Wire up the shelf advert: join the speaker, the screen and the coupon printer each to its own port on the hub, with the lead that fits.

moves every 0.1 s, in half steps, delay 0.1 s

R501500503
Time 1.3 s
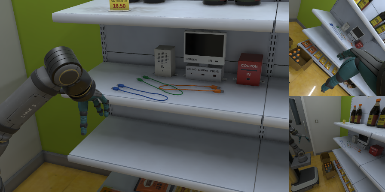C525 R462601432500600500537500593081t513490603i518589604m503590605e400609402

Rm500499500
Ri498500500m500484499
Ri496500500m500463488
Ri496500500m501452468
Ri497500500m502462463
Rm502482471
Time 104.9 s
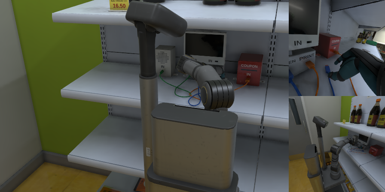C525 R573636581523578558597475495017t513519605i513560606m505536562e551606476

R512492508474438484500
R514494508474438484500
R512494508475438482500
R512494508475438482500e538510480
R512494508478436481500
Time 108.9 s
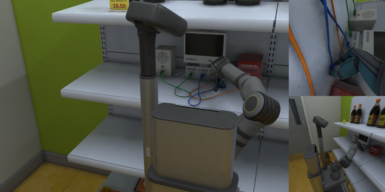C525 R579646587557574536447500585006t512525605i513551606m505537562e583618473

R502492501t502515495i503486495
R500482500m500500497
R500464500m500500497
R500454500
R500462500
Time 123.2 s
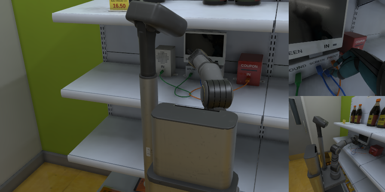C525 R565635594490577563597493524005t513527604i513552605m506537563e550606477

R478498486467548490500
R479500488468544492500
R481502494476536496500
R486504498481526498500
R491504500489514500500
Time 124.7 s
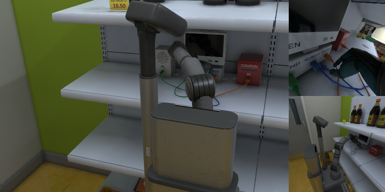C525 R562639593516590540598489486003t513528604i513550605m506537562e541609498

R511532516i500501500
R507524510m500500501
R506516507
R505510504
R503504503
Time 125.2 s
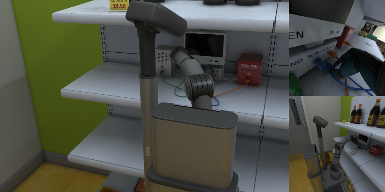C525 R564645596515590541598490485002t512529604i513549605m506537563e540610500

hold
Rt501501500
Rt500505500i500497500
hold
Rt500505500i500496500
Rt500502499i500499499
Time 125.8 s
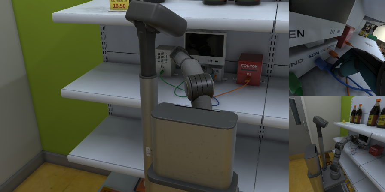C525 R564645596515590541598490485000t512531605i513548605m506537563e540610501

Rt501508498i501493498m500500499
Rt501512496i502488496m500500497
Rt501513496
Rt501509497i501492497m500500497
R501498498t501506498i501494498m500500497
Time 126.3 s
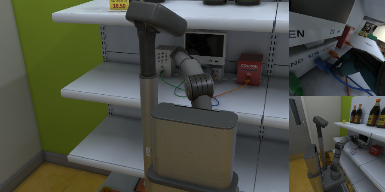C525 R564645596515590541598490485000t512533605i513547606m506537560e540610501

R501494494
R499484487m500500497
R498474479t501507498
R496466474
R495460472
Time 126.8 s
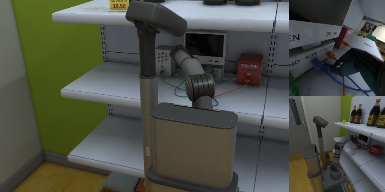C525 R564642594515590541598490485000t512533605i513547605m506537556e541609499

R497468477
R501480487
hold
hold
R502500501
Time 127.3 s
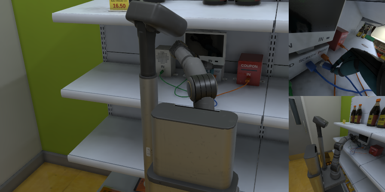C525 R563637590515590541598490485000t512533605i513547606m506537556e542608495

hold
R505492494503500499500
R513482486507498499500i501493498m500500499
R532474468512496497500
R555474455518494495500
R576490444520494494500
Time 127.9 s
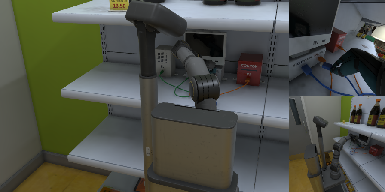C525 R566634587516588545598489486000t512533605i513547606m506537555e543607492

R580512444520496496500t501508497
R553542460515504496500t501510497i501491497m500500499
R515562481511514496500t501511496i502490496
R484560502506518496500m500501498
R472540509503516499500t501507498i501493498
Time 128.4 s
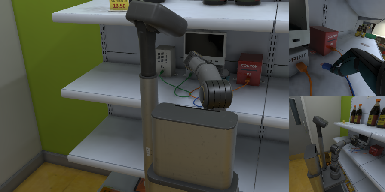C525 R577640579520581555598487482000t512533605i514547606m506537554e549606477

R476524509500510500500m499500500
R486518507499506502500m500500501
R497518503
R502514501m500500501
R503508499500500500500t501506498i501495498m500500501
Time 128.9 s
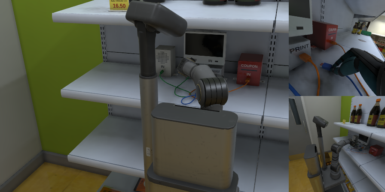C525 R573646580524580554596488476000t512533605i513547606m506538554e547606481

Rt500500499i500500499m500499504
Rt500495500i500505500m500499506
Rt499493500i499505500m500500504
Rt499492500i499505500m500500502
Rt498492500m500500502
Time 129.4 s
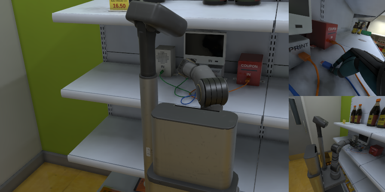C525 R574646580524580554596488476001t514531604i513551606m505537560e547606481

Rt498492501i500501500m500500502
Rt498493501
R500496500t498487501i500506500m500500501
R499490497t498485500i500507500
R495486498504504502500t498486500
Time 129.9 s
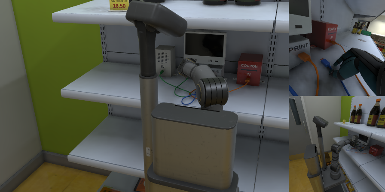C525 R574646580524580554596488476011t513522604i513555606m506537562e547606481

R490484498508510501500t499493500
R484482497514518504500t500502500
R479478497519524506500t501506501
R477476496522528505500t501506500
R477476498522530505500
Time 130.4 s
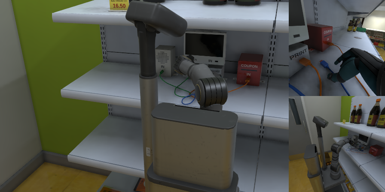C525 R570642579528576559593493464019t512516605i513560606m506537562e546606482

R480482500519524502500
R487486501514518502500
R494492499
hold
hold
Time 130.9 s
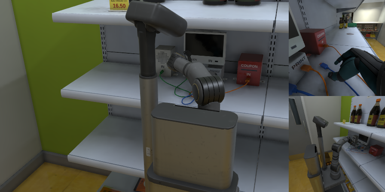C525 R567638579536570562587500450017t513519604i513560606m506537562e545606485

hold
R512504508503508499500t500502500i500498500
R521508516505514498500t500503500i500495499
R535514529509522495500t500501500i500498500
R544518535509522495500t500502500i500496499
R546520534507520494500t499500500i500501500
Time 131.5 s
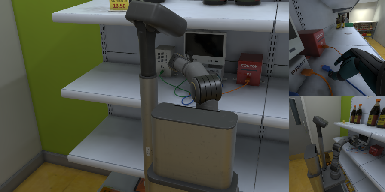C525 R571640582543567561582500443014t513521604i513557605m506537562e544607489

R540520529506514496500
R526524520503508497500
R517526512t500502500i500498500
R508524506t501505500i500496500
R505516502
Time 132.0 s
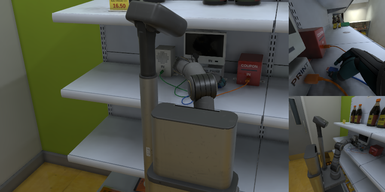C525 R578645587549564559577500436012t512522604i513556605m506537562e542609497

R502510501t500504500i500496500
Rt500504500i500496500
Rt500499500i500496500
Rt500503499i500497499
Rt500508497i501492497m500500498
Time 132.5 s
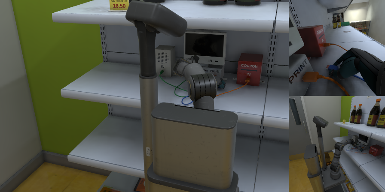C525 R578647587549564559577500436007t513525605i513552606m506537562e542609498

R502498501t501514496i502489496m500500497
R502492501i502489496
R502482501t501513496i502488496m500500497
R502466501m500500497
R502454501
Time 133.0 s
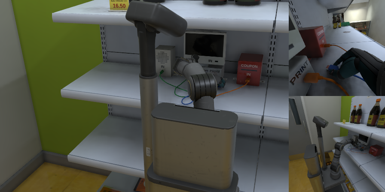C525 R578645587549564559577500436005t513527604i513551605m506537559e542609498

R503462499m500500497
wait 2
Rm500500498
hold
R500496500
R498484499500494500500m500501498
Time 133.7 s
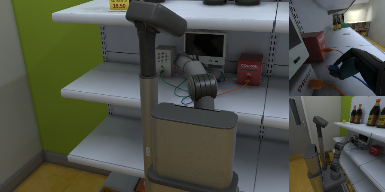C525 R578639587549564559577500436005t513527604i513551605m506537554e542609497

R495466502500488500500
R486442507499476502500
R480426515499466502500
R477426522502462501500
R481442529502466501500
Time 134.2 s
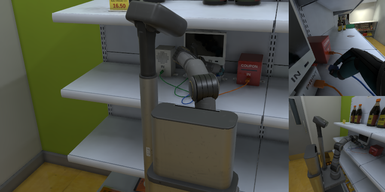C525 R575631589541564564584500446005t513527604i513551605m506538552e543608494

R489462530502476501500
R497480527500484500500
R503492519
hold
hold
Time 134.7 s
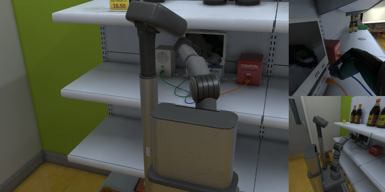C525 R572622594529564571592501462005t513527604i513551605m506538552e543608493

hold
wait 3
R504500502
R505500504
R506500507
R505498509
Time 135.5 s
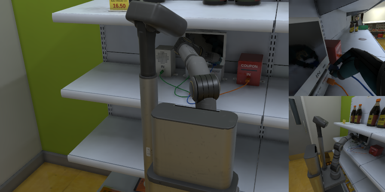C525 R572622595529564571592501462005t513527604i513551605m506538552e543608493

R506498511
R506500511
R506500511
R507500510
R506500507
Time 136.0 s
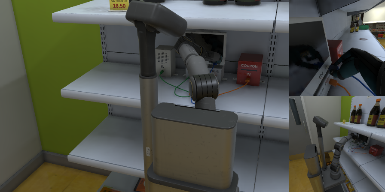C525 R573622597529564571592501462005t513527604i513551605m506538552e543608496

hold
hold
R503500503t503513496i502487495
R502500505501500503500t504519493i504481492
R503500508502504505500
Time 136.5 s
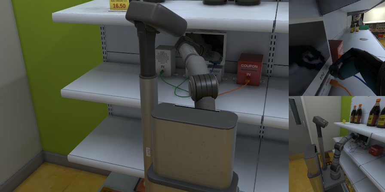C525 R574622598529564571592501462005t512527604i513551605m506538552e543608496

R502502510503506508500t504520493i502480492
R503502512503506508500i495480491
R504504511501504507500t502511496i495491496
R504498502t503509496i497492496
R503498499t503493504i496508504m499498510
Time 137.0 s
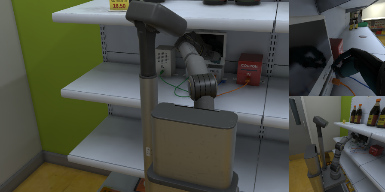C525 R574622600528564571591506459000t510540600i518540601m506538552e542609499

Rt504495504i498505504
Rt505496504i499504503
R501500498t503493502i499506501m500500502
R496504485t501492501i499506500m500501501
R492510470500502500500
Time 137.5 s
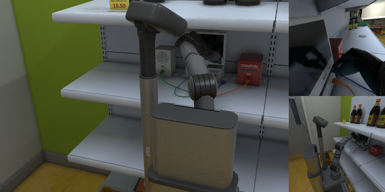C525 R574622599528565571591506459000t512533605i514546605m505536562e543609499

R488528449499506497500t500496500
R488546440497512492500
R491564446495514491500
R499568464495512491500
R504560482497508497500
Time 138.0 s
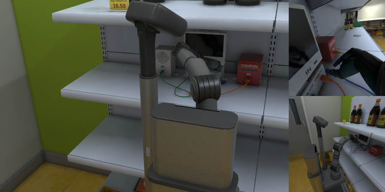C525 R572629589534564569589503454005t512527605i513551606m505537563e544607490

R504542495
R504524500498504499500
R504510502498502499500
hold
hold
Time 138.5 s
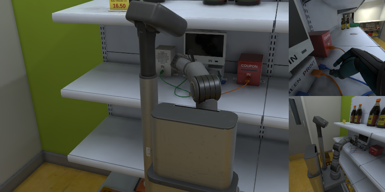C525 R572639587538564566587500450005t512526605i513551606m505537563e543607490

R512504503
R520508509
R534516517
R539522522
R536526523
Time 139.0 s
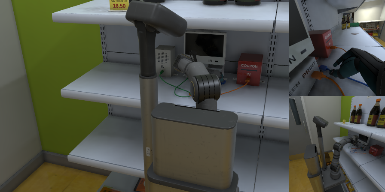C525 R576640589538564566587500450005t512526605i513551606m505537563e544607492

R528524521
R518520519
R512514516
R507508510501502503500
hold
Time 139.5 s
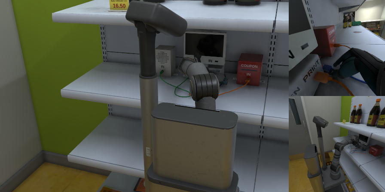C525 R581645593538564566587500450005t512526605i513551606m505537563e543608496

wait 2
R502500501
R502504501499498497500
R504506502
R504508502
R502506501
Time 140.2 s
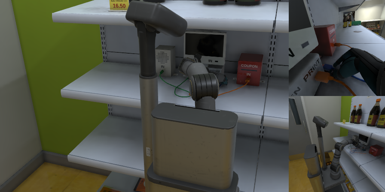C525 R581646594539564566587500450005t512526605i513551606m505537563e543609497

R502506501
R500506500
R502508501
R502500501
hold
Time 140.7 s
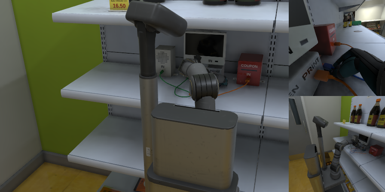C525 R581647594539564567587500450005t514527605i513551606m505537563e543609497

hold
Ri500501500
Rt498499499
hold
Rt498504500i500497500
Rt499504500i500495500
R502500501i500495500
Rt500505500i501494500
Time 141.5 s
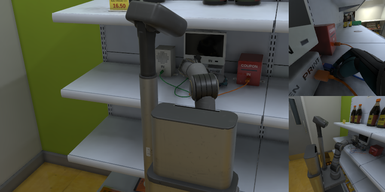C525 R581647594539564566587500450002t513529605i513549606m505537562e543609497

Ri501494500
Rt499504500
R502500501t500507498i501491497
Rt500513496i502486495m500500497
Rt501516494i503484494
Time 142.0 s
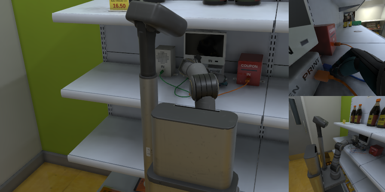C525 R581647594539564566587500450000t513530605i514544606m505537562e543609497

Rt500511497i502491497
Rm500500497
R499496497
R497488492m500500497
R491472481m500500497
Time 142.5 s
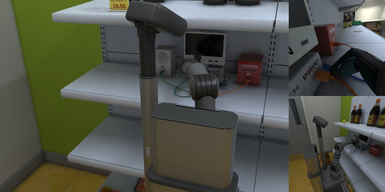C525 R581646594539564566587500450000t513533605i515540605m505537558e543609497

R488460473t500509497i500494497
R489466475t501510497i500493497
Rt502511496i501491496m500500498
Rt504513496i502491496
Rt503504499i499503501m500500501
